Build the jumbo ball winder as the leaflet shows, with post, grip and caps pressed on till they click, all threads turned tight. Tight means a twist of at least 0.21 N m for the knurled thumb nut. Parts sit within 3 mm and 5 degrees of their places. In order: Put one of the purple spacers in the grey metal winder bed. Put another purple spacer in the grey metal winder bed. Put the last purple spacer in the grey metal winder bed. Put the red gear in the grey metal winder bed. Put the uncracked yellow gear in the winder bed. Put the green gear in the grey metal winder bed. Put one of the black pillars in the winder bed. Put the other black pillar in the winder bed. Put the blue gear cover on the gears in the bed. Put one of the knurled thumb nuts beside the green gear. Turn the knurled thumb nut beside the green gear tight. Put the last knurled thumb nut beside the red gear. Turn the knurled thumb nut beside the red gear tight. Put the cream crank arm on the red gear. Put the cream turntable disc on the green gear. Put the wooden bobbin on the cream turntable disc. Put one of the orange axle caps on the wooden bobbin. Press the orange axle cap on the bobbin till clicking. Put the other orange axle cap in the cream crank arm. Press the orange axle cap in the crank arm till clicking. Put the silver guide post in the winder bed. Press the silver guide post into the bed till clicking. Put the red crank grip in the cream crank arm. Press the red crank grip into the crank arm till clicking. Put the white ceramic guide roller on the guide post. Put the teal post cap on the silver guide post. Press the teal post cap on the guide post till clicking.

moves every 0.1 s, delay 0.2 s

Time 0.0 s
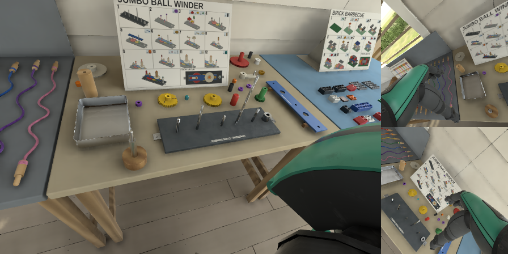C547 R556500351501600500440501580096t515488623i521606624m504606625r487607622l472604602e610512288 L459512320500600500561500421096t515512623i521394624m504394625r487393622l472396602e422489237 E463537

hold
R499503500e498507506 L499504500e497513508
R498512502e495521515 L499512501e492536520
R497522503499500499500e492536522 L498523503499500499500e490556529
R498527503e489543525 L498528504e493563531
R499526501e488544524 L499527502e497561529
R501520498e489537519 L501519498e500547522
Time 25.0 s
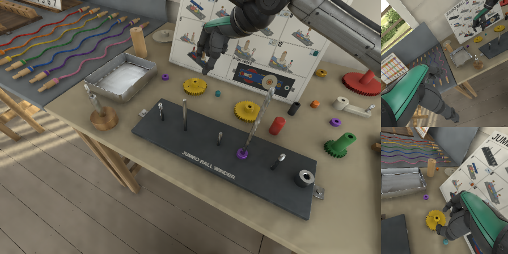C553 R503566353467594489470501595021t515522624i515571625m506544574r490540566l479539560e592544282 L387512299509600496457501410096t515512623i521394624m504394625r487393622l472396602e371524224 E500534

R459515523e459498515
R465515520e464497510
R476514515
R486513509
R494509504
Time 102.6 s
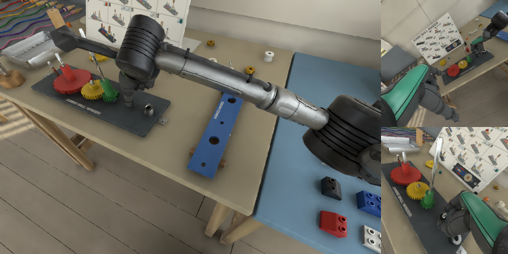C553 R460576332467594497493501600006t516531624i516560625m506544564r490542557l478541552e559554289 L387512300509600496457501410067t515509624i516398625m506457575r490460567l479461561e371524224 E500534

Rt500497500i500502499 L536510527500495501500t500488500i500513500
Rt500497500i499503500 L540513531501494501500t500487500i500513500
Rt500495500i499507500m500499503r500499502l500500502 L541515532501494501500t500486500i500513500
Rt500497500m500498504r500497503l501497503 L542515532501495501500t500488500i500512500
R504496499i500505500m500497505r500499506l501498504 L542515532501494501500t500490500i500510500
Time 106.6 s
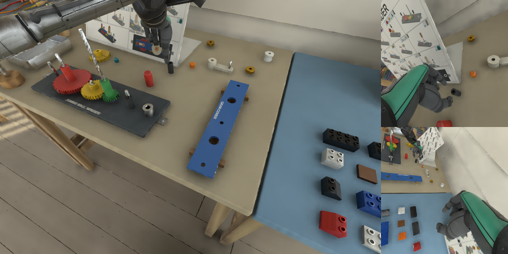C553 R612512299491600496456500590016t515525624i515569626m507544574r490541566l479539559e628522221 L479572375500600501508501400018t515476624i516430626m506457575r490460566l479461559e422531289 E500534

hold
hold
hold
R500500500
hold
L500499499
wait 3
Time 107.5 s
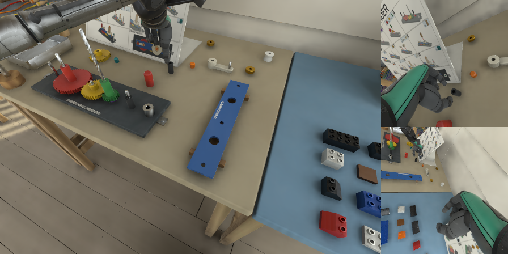C553 R612512299492600495456501590016t515525624i515569626m507544574r490541566l479539559e628522221 L479572375500600501508501400018t515476624i516430626m506457575r490460566l479461559e422531289 E500534

L505506500499500500500
L509513500
L509516499
L503513499
L500510499
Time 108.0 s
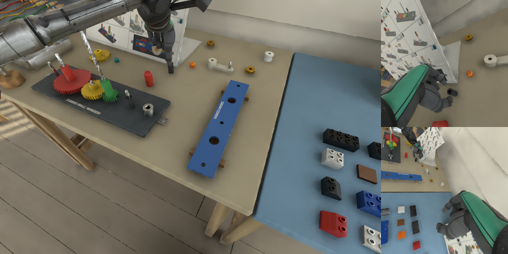C553 R612512299492600495456501590016t515525624i515569626m507544574r490541566l479539559e628522221 L481575375500600500508500400018t515476624i516430626m506457575r490460566l479461559e423532289 E500534

L499507500
hold
hold
hold
Lt500496500i500506499
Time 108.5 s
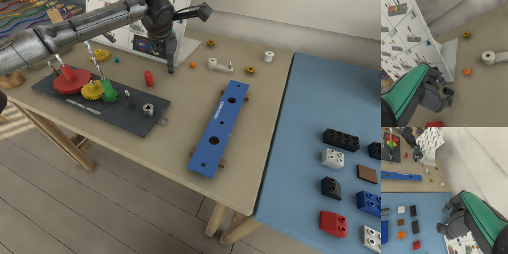C553 R612512299492600495456501590016t515525624i515569626m507544574r490541566l479539559e628522221 L482579375500600500508500400018t515476624i516430626m506457575r490460566l479461559e424534289 E500534

hold
Lt500496501i500506500
Lt500496500i500504500
Lt500496500i500504500
Lt500495500i500505500
Lt500496500i500504500
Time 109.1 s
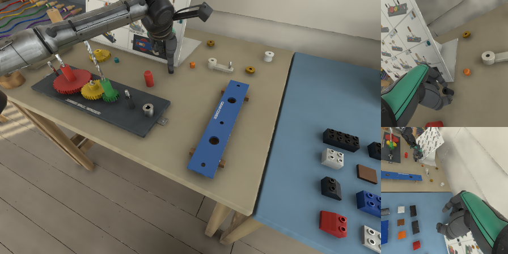C553 R612512299492600495456501590016t515525624i515569626m507544574r490541566l479539559e628522221 L482579375500600500508500400009t515471624i516437625m506457575r490460566l479461559e424534289 E500534

Lt500498500i500501500
Lt500496499i500504499m500500499r500500499
Lt500493498i501507498m500500497r500500497l500500497
hold
Lt500492498i501509498m500500497r500500497
Lm500500497r500500497l501500498
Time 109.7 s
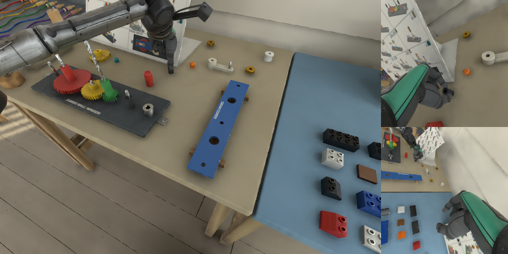C553 R612512299492600495456501590016t515525624i515569626m507544574r490541566l479539559e628522221 L482579375500600500508500400005t515468625i515440626m506457574r490460565l479460559e424534289 E500534

Lm500500497l501499498
Lt501492498m500500497r500500497l500499498
hold
L501499499m500500497r500499497l500500498
L502497499
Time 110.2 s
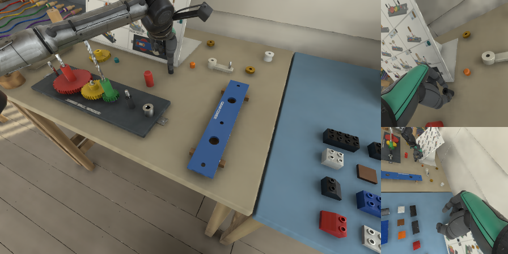C553 R612512299492600495456501590016t515525624i515569626m507544574r490541566l479539559e628522221 L482579375500600500508500400004t515468625i516441626m507456569r490460560l479460555e424534289 E500534

L502494500
L499491500500501500500m500499498r500499499l500499499
L489487498500502500500e490492497
Re500503503 L477483497500503500500e479490494
L464481495500506500500
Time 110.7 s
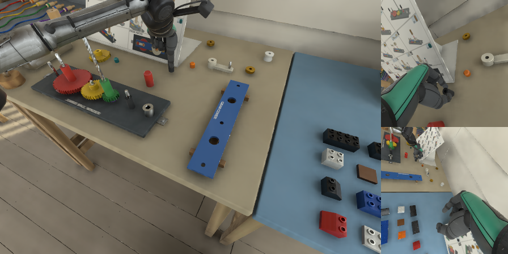C553 R612512299492600495456501590016t515525624i515569626m507544574r490541566l479539559e628522221 L482576375500600500507500400005t515468625i516441626m507456565r490459558l478459553e424533289 E500534

L455484494500508500500
L449483494500509500500
L448485493500509500500
L448485492500509500500e465496477
L448486492500509500500e467496475
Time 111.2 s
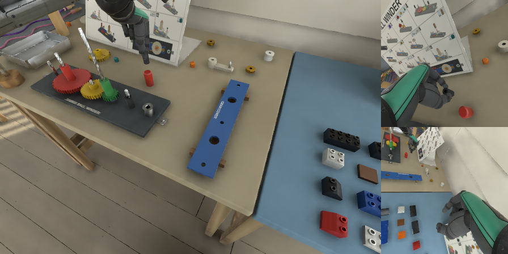C553 R612512299492600495456501590016t515525624i515569626m507544574r490541566l479539559e628522222 L462568372499600500496500400005t515468625i516441626m507455565r490458558l478459552e409530283 E500534

L447485493500509500500e471496476
L448487493499509499500
L448486494499509499500
L448486493499510500500
L448486492500510500500
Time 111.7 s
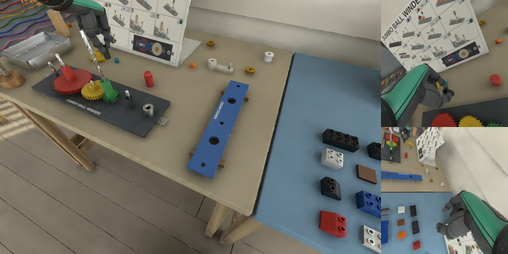C553 R612512299492600495456501590016t515525624i515569626m507544574r490541566l479539559e628522221 L436561368500600500480500402005t515468625i516441626m507455565r490458558l478459552e393530272 E500534

L448486492500509500500
L448488493500509500500
L450491493500509500500e492496490
L458500494499508500500e495497493
L467508495500506500500
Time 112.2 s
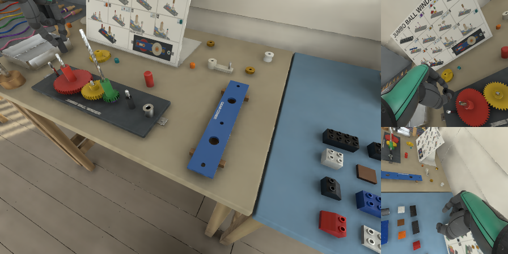C553 R612512299492600495456500590016t515525624i515569626m507544574r490541566l479539559e628522221 L410555364501600500464501407005t515468625i516441626m507455565r490458558l478459552e386529263 E500534

L482514498500504500500
L492515499
L499510500
hold
hold
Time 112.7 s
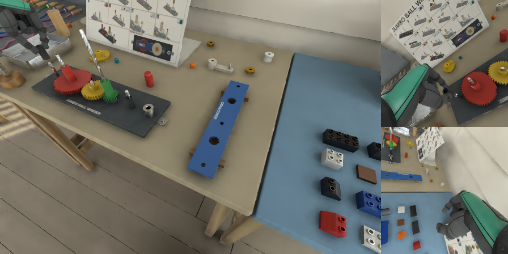C553 R612512299492600495456501590016t515525624i515569626m507544574r490541566l479539559e628522221 L399559362501600500457500410005t515468625i516441626m507455565r490458558l478459552e384530261 E500534

hold
L501502499
L501504498500500499500
L501504498
L501502499500500499500
L501502500
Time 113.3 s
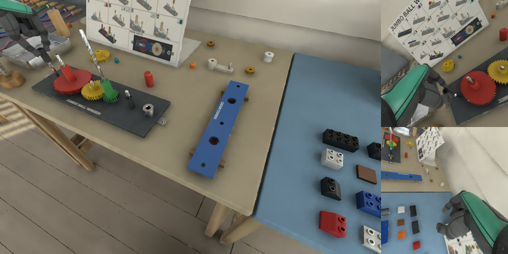C553 R612512299492600495456501590016t515525624i515569626m507544574r490541566l479539559e628522221 L399561362501600500457500410005t515468625i516441626m507455565r490458558l478459552e383531260 E500534

L500503500
L500504500
L500504499
L500503499
L500502500
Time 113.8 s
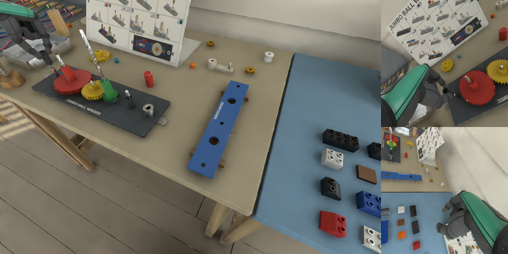C553 R612512299492600495456501590016t515525624i515569626m507544574r490541566l479539559e628522221 L399563362502600500457501410005t515468625i516441626m507455565r490458558l478459552e383532260 E500534

L500501500
hold
hold
L500506500500500499500
L499513500500500498500
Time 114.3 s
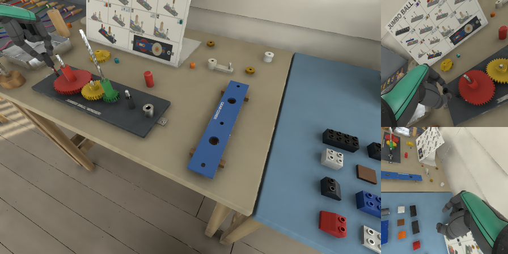C553 R612512299492600495456501590016t515525624i515569626m507544574r490541566l479539559e628522221 L399564361502600500457501410005t515468625i516441626m507455565r490458558l478459552e383532259 E500534

L499519500
L499521500
L500520499
L500517499
L500511500
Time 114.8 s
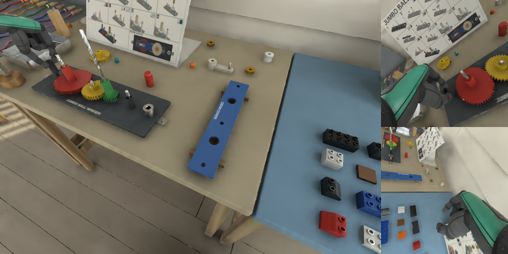C553 R612512299492600495456501590016t515525624i515569626m507544574r490541566l479539559e628522221 L399570362504600500457501410005t515468625i516441626m507455565r490458558l478459552e383534259 E500534

L500508500
hold
hold
hold
hold
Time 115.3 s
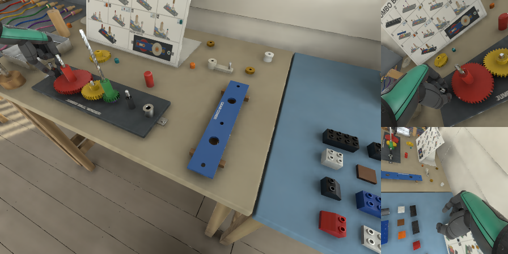C553 R612512299492600495456500590016t515525624i515569626m507544574r490541566l479539559e628522221 L399576361504600500457502410005t515468625i516441626m507455565r490458558l478459552e383536258 E500534

hold
Lt501496499i501504499
Lt500501500i500501500
Li500499500
Lt500501500i500498500
Lt500502500i500498500
Lt500503500i499497500
Lt500508500i499491500m500500502r500500502l500501502
Lt500505499i499492499m500499504r500500504
Li500495499m500501506r500501503l501502503
Lt500499500m500500504l500501503
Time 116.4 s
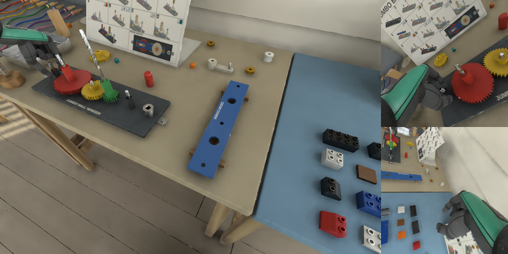C553 R612512299492600495456501590016t515525624i515569626m507544574r490541566l479539559e628522221 L399576361504600500457501410015t515475625i515434626m507455566r490458559l478459553e383536258 E500534

Lt500499500r500500502
Lm499500502r500500502l500500502
L503493498500502500500
L508481496500504500500m500500502r500500502l501500502
L510478495500505500500m500500502
L506486497r499500502l500500502
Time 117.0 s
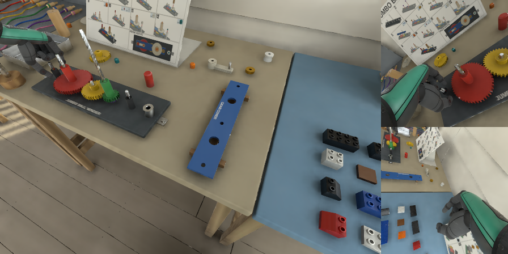C553 R612512299492600495456501590016t515525624i515569626m507544574r490541566l479539559e628522221 L399576361504600500457501410017t515475624i515431625m506456572r490459563l478461557e383536258 E500534

hold
Lm500501501r500501501
Lr500501501
Lm500500501
Lt500504501i500495501m500500504
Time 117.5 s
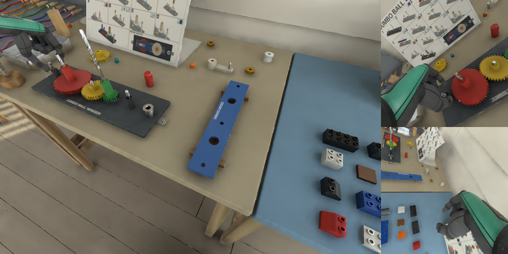C553 R612512299492600495456501590016t515525624i515569626m507544574r490541566l479539559e628522221 L402570360504600500453501412017t515475624i515431625m506456574r490459565l478461560e383535258 E500534

Lt499515502i500483502m499495523
Lt500527501i504475501m498472544
Lt500530499i505474499m499449545
Lt501524497i507480498m500443527
Lt500513497i506488497m502467507
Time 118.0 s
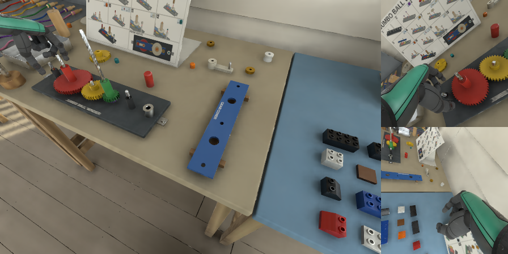C553 R612512299492600495456501590016t515525624i515569626m507544574r490541566l479539559e628522221 L402570360504600500453501412053t515494626i517410627m504444610r490460566l478461560e383535258 E500534

Lm502483499
hold
Li500497499
L503496498500502500500t500492501i500501500m500505500
L514482493500507500500t500486501i500507500m500511500e499492500
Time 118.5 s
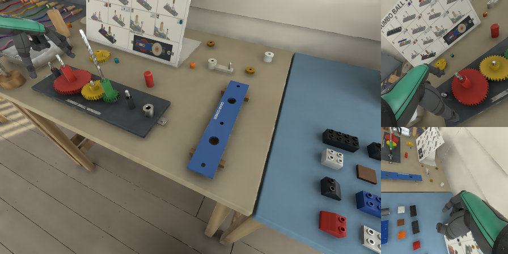C553 R612512299492600495456501590016t515525624i515569626m507544574r490541566l479539559e628522221 L402570360504600500453501412096t515512623i524398625m506395625r490460566l478461560e383535258 E500534

L526468488500513500500t500485501i500510500m500513500
L534462486500516501500t500493500m500511500
L539465487500517501500t500496500m500505500
L545473492500517500500i500504499m500503500
L550482497499517500500t500494500i500502500
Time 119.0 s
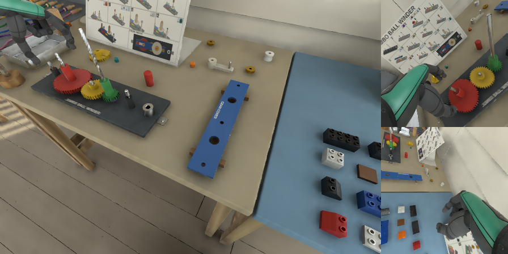C553 R612512299492600495456501590016t515525624i515569626m507544574r490541566l479539559e628522222 L412558356503600499438501422074t515497624i523408626m506409625r490460566l478461560e383531259 E500534

L552494503499516500500t500491500i500503500m500504500r500500497l501500497
L553502508500516500500t500500501m500501500r500499500l501500500e523498526
L553508511500517500500t500503500r500500501
L552510512500517500500
L552513511500517500500
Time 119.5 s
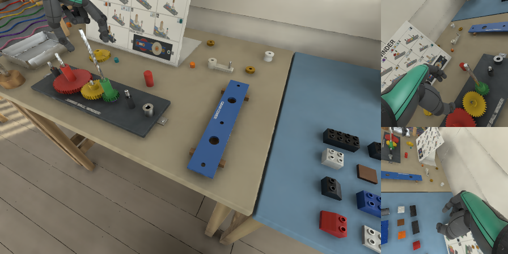C553 R612512299492600495456501590016t515525624i515569626m507544574r490541566l479539559e628522222 L437553357502600498418500443065t515492625i523411625m506412625r490460565l479461559e391530269 E500534

L552513509501516500500
L553512504501516500500
L552511498501516500500e530501517
L551511489500517500500e525501512
L548510481501517500500
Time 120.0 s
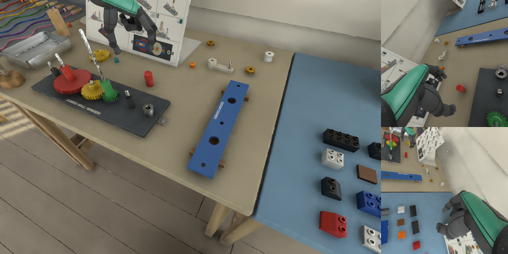C553 R612512299492600495456501590016t515525624i515569626m507544574r490541566l479539559e628522221 L461559361501600498406500466069t515495624i523411625m506412625r490460566l479461560e408532282 E500534

L545510473501517500500
L542509468501516500500
L541510465500516500500
L541509464500516500500
L541509465500517500500e514505504
